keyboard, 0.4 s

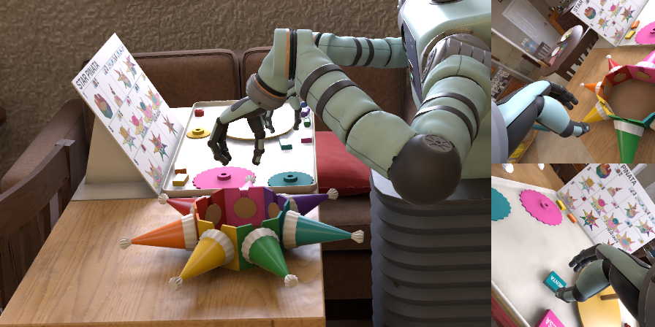R 47 661 1825, 0 100 0, -100 0 -10, 43, tips 13 12 105, 18 67 105, 3 67 105. L -40 493 1229, 0 100 0, 95 0 -31, 36, tips 13 -15 105, 18 -64 105, 3 -64 105. Base. Camera 716, -3 38 92, 100 7 0

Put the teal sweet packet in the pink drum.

R> d1 f34 w2 e1 x13 thumb 1 7 0 index 0 -8 0 middle 0 -7 0
